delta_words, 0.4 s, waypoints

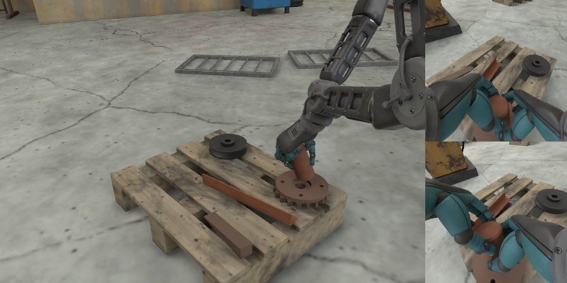R 236 557 870, 11 76 -64, -89 36 27, 45, tips 14 16 124, 24 75 126, 5 77 125, -10 43 56. L 215 515 866, 29 83 47, 93 -36 8, 44, tips 14 -13 124, 24 -72 125, 5 -72 126, -10 -43 56. Base. Camera 780, -2 48 88, 100 4 0

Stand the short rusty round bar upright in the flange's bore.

R left 2 down 15 near 4 tipnear 6 cw 1 close 15t504533491i498483496m500481495r500500500 L left 5 down 12 tipnear 5 cw 1 close 15t503465491i498517495m500518493r500500500 B500500500
